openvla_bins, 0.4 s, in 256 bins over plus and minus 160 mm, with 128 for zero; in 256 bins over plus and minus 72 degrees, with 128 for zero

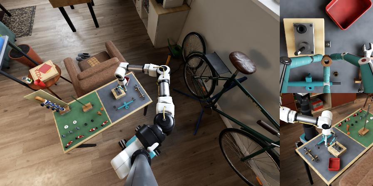R -168 -43 1184, 0 42 91, 100 -2 1, 19, tips 0 -16 199, 14 8 200, -14 9 199. Camera 1167, 0 -42 -91

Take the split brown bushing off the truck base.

159 137 168 128 128 128 6 128 128 128 128 128 128 128 128 128
